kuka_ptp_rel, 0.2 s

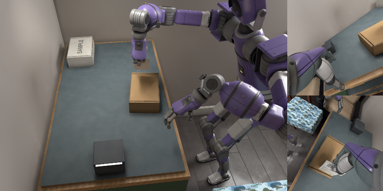R joints 120 24 -69 74 88 -104 -17, 545 -106 1085, -18 -46 -87, 34 80 -49, 0, tips 15 37 124, 21 48 125, 4 49 123, -12 47 122. L joints 103 70 -70 127 59 -75 54, 492 238 1011, 4 1 -100, -100 7 -4, 82, tips 15 2 125, 21 -95 125, 4 -95 125, -13 -96 122. Torso joints 418. Base. Camera 824 847 1796, -21 -69 -69, -96 28 0

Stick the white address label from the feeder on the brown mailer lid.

R: PTP_REL {A1 2.65, A2 -5.12, A3 -6.46, A4 -3.50, A5 2.18, A6 -0.03, A7 -1.87}
L: PTP_REL {A1 0.08, A2 -0.09, A3 0.03, A4 0.02, A5 0.01, A6 -0.13, A7 0.05}
L: GRIP(81.5)
